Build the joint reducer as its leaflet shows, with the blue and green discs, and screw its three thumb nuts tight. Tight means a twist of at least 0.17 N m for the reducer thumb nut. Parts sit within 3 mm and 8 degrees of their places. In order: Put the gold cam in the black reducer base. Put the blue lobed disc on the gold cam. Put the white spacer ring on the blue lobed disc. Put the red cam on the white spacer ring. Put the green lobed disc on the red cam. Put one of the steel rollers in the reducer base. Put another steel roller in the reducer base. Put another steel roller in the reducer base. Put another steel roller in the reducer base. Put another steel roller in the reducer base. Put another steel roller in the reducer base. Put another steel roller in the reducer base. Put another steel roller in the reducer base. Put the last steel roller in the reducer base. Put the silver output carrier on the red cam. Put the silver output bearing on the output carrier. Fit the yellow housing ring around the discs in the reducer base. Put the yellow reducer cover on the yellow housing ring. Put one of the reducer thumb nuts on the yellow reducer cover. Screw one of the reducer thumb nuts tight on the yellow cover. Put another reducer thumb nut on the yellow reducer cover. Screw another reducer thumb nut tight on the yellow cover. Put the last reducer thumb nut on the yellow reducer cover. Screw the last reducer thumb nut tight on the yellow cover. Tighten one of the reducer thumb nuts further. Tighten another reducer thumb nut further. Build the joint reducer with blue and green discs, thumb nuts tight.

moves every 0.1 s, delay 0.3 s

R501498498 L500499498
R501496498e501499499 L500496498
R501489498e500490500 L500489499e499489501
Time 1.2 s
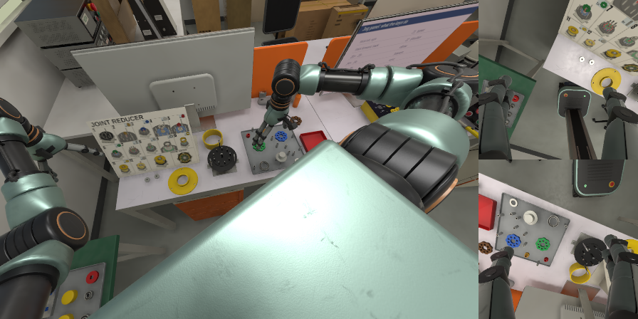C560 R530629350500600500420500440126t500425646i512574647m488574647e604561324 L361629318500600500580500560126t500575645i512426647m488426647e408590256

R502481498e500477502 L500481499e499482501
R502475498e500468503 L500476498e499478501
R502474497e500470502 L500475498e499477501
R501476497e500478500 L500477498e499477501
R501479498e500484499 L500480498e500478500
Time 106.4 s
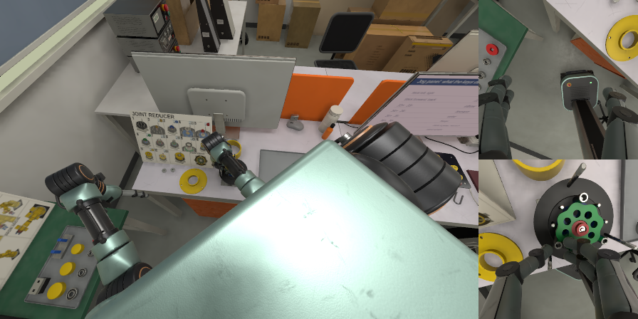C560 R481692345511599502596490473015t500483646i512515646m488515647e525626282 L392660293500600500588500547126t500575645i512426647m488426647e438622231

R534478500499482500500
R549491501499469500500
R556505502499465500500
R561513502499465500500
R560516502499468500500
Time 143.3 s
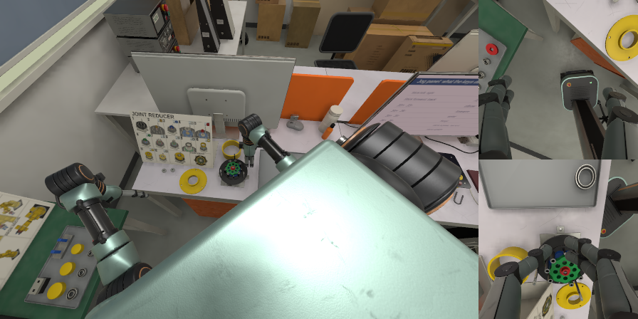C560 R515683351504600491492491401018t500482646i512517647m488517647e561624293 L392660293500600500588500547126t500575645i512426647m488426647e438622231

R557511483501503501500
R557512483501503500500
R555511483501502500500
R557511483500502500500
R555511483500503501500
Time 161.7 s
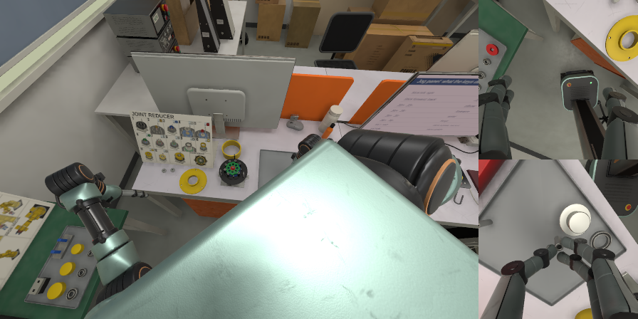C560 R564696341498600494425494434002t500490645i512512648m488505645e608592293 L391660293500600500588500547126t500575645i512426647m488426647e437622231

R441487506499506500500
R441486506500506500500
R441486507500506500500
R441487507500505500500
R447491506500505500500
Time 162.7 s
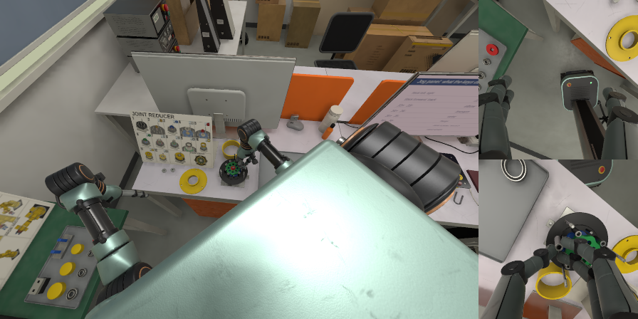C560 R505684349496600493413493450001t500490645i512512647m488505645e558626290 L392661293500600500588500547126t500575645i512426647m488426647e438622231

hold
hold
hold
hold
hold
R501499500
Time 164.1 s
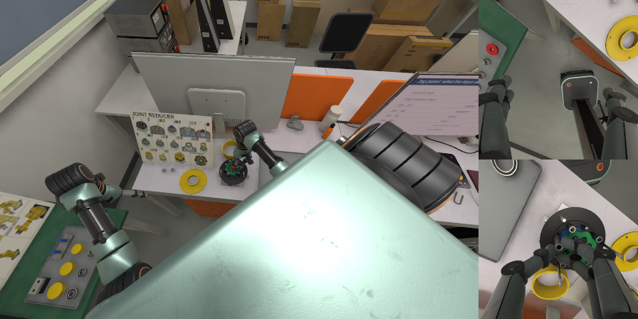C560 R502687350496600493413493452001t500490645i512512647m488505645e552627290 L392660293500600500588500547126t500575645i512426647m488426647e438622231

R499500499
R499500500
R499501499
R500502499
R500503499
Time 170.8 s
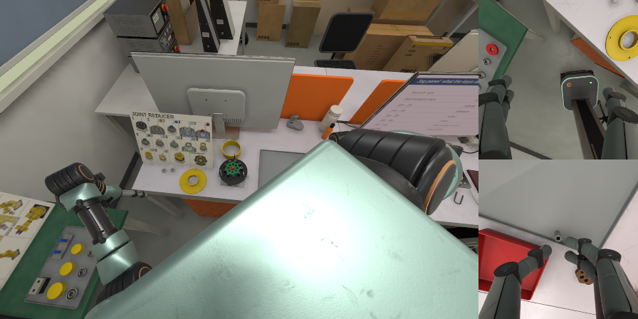C560 R602702358496600505468494595018t500482646i512517647m488517647e609588299 L391660293500600500588500547126t500575645i512426647m488426647e437622231

R499514499
R500508499
R500503499
hold
hold
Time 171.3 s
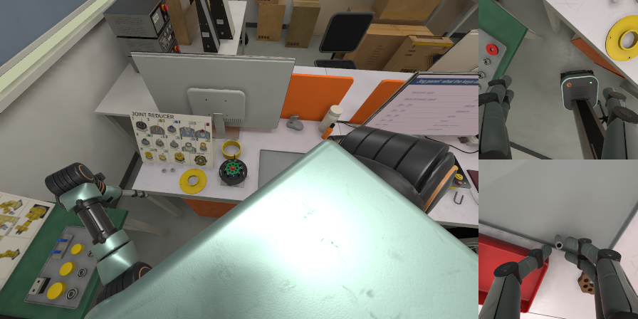C560 R602710358495600504468494595018t500482646i512517647m488517647e603596298 L391660293500600500588500547126t500575645i512426647m488426647e437622231

Rt500505500i500495500m500496500
Ri500494500m500495500
R500499499t500505500i500494500m500495500
Rt500505500i500494499m500495500
Rt500505500i500493499m500495500
Rt500500499i500499500m500495500
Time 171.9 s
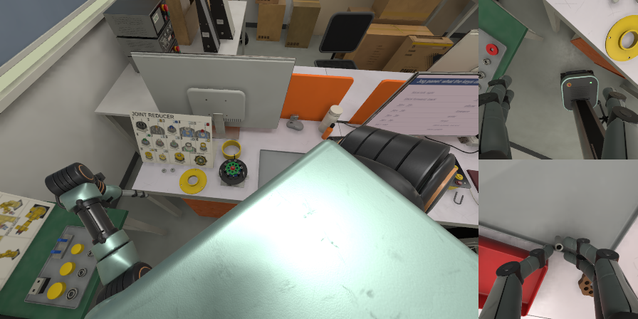C560 R602711358496600505468494595012t500485646i512514647m488514647e602597298 L391660293500600500588500547126t500575645i512426647m488426647e437622231

Rt500500499i500499499m500495500
Rt500504498i500496498m500499499
Rt500508498i500493498m500498499
Rt500508498m500498498
Ri500493497
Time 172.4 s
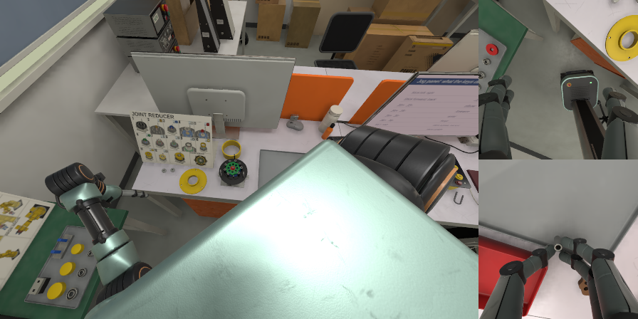C560 R602711358496600505468494595005t500487646i512512648m488507647e602597298 L391660293500600500588500547126t500575645i512426647m488426647e437622231

Rt500505498i500492496
hold
Ri500492497
hold
R499498498
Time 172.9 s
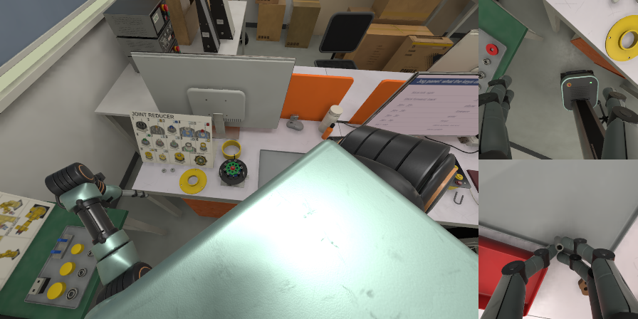C560 R602711358496600505468494595001t500491645i512512647m488505645e602597298 L391660293500600500588500547126t500575645i512426647m488426647e437622231

R494496497501502500500
R488494497501504500500
R476489494500507500500
R465484492500511500500
R455480489500515500500
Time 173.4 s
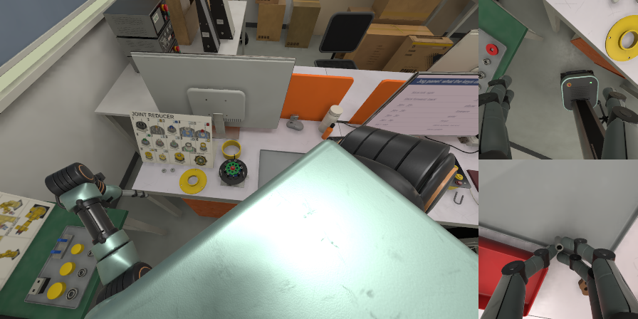C560 R601710358496600505470494595001t500491645i512512647m488505645e603597297 L391660293500600500588500547126t500575645i512426647m488426647e437622231

R449478488500517500500
R446477488500517500500
R445477488500518501500
R445477488500518501500
R445477488500518500500
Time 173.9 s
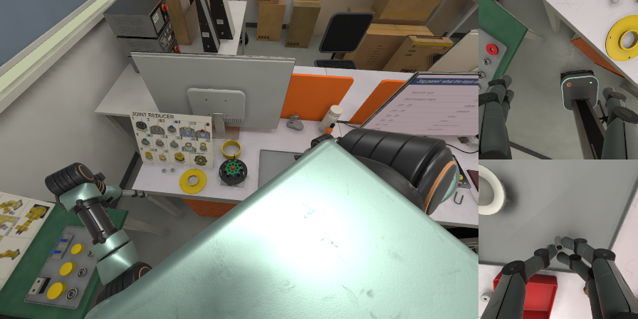C560 R581702354497600506491493599001t500491645i512512647m488505645e607592295 L391660293500600500588500547126t500575645i512426647m488426647e437622231

R444476488500518500500
R444476488501518501500
R445477488501518501500
R444477487500518500500
R445477488500517500500
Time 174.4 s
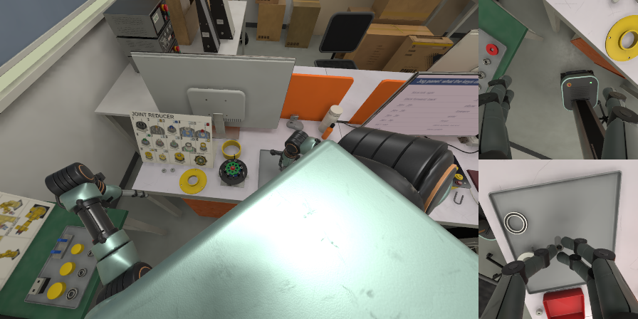C560 R550690348499600507524493597001t500491645i512512647m488505645e602601291 L392660293500600500588500547126t500575645i512426647m488426647e437622231

R444477488500518500500
R445477488500518500500
R445479488500518500500
R446491488500518500500
R450506488501518500500
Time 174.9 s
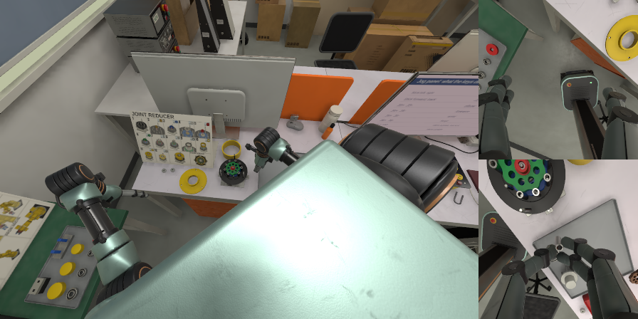C560 R518677342501600508558492581001t500491645i512512647m488505645e567625278 L392660293500600500588500547126t500575645i512426647m488426647e438622231

R465522491501511500500
R483532495
R496529498
R501518500500500501500
R502509500
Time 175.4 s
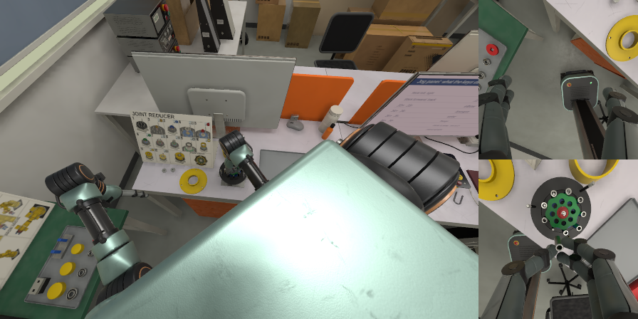C560 R495677337504600508577492563001t500491645i512512647m488505645e539628268 L392661293500600500588500547126t500575645i512426647m488426647e439622231

Rt500504499i500491497
hold
hold
hold
hold
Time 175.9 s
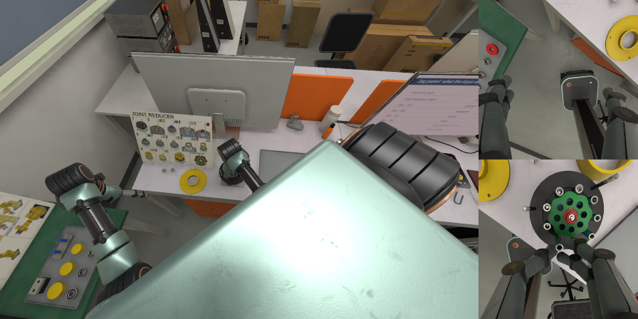C560 R493687337503600508578493563001t500490646i512512647m488505645e538628268 L392660293500600500588500547126t500575645i512426647m488426647e438622231

hold
R501499500
R501499500
hold
hold
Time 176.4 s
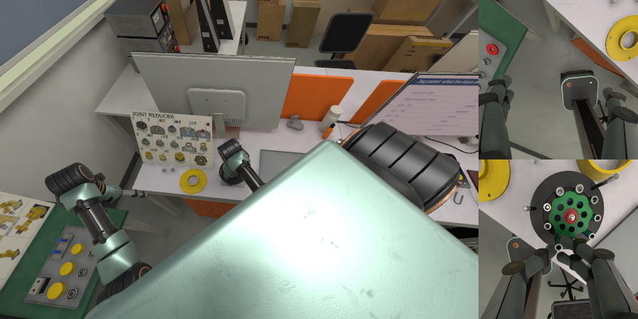C560 R493686337503600508578493563001t500490646i512511647m488505645e539628268 L392660293500600500588500547126t500575645i512426647m488426647e438622231

R501500499
R501501498
R501501498
R501501499
R500501500
hold
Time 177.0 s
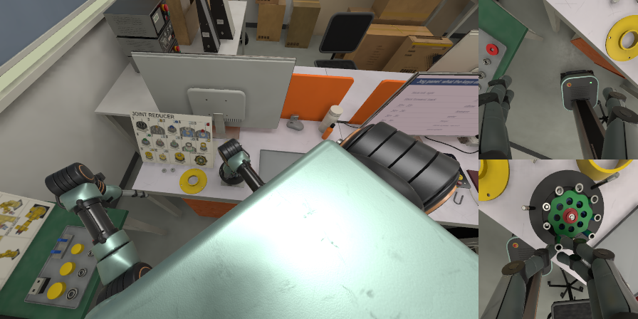C560 R493687336503600508578493563001t500490646i512511647m488505645e539628268 L392660293500600500588500547126t500575645i512426647m488426647e438622231

R500500500
R500501500
R500502500
R501503500
R501504500
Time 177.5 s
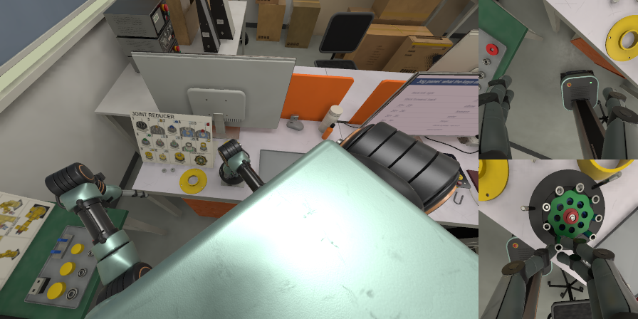C560 R493688337503600508578493563001t500490646i512511647m488505645e539628268 L392661293500600500588500547126t500575645i512426647m488426647e438622231

R501504500
R501504500
R501504499
R500504499
R501504499
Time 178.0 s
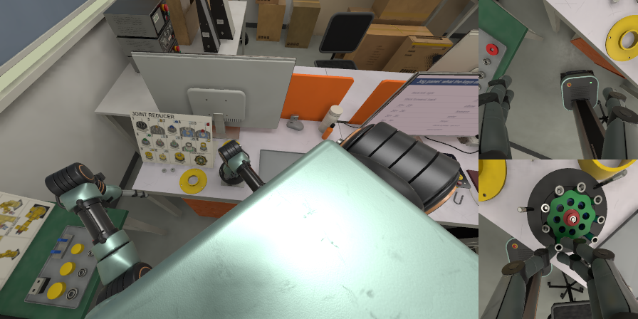C560 R493690337503600508578493563001t500490646i512511647m488505645e539629269 L392660293500600500588500547126t500575645i512426647m488426647e438622231

R501503499
hold
hold
hold
Rt500503499i500496499
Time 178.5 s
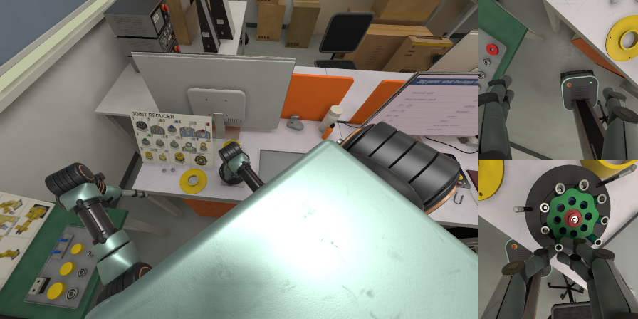C560 R493693337503600508578493563001t500490646i512511647m488505645e539629269 L392660293500600500588500547126t500575645i512426647m488426647e438622231

Rt500501500i500499500
Rt500498500i500501500m500502500
Rt500497500i500503499m500503500
Rt500496499i500504499m500505500
Rt500495500i500505500m500507501
Rt500496500i500502500m500507502
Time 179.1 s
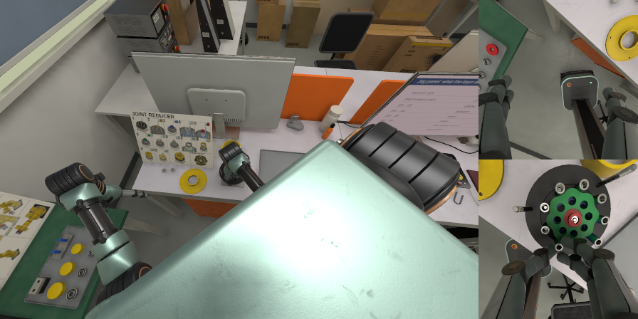C560 R493693337503600508578493563004t500488646i512513648m488505645e539629269 L392660293500600500588500547126t500575645i512426647m488426647e438622231

Rt500498500
Rm500504501
hold
hold
hold
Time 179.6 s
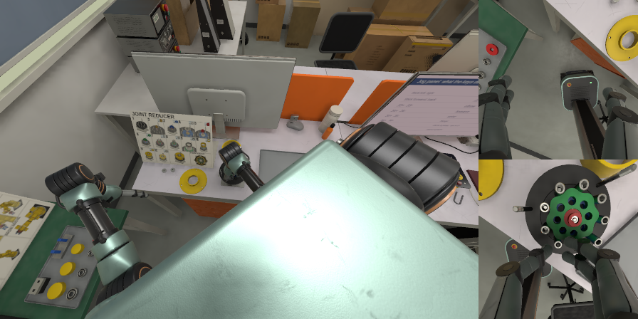C560 R493693337503600508578493563015t500483646i512516647m488515647e539629269 L392660293500600500588500547126t500575645i512426647m488426647e438622231

R500498500
hold
R500495499
R501490499
R503482501500499500500t500495500i500505500m500506500
R505474506500497500500
R506476507500487500500
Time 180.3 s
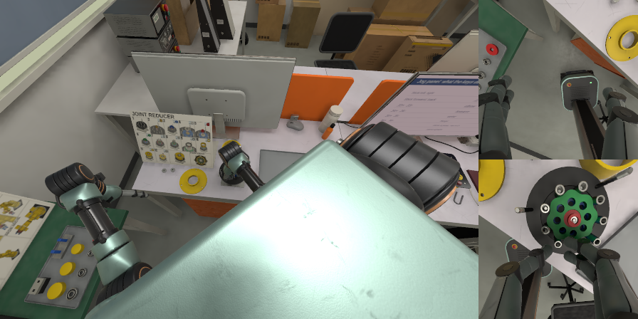C560 R493691337503600508578493563016t500483646i512516647m488515647e539629269 L392661293500600500588500547126t500575645i512426647m488426647e438622231

R505486505500473500500m500502500
R504494503500463499500
R504497503501460499500
R504497503501460499500
R504497503501460499500
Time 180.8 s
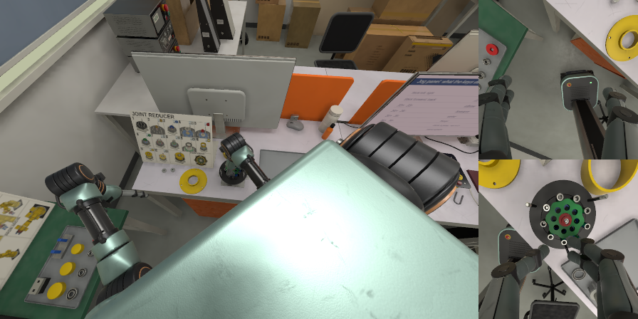C560 R495681340501600509556492582026t500478646i512521647m488521647e542629271 L392661293500600500588500547126t500575645i512426647m488426647e438622231

R504498504501459500500
R504499505501459500500
R505499505501459499500
R505499505501459499500
R504499504501459500500
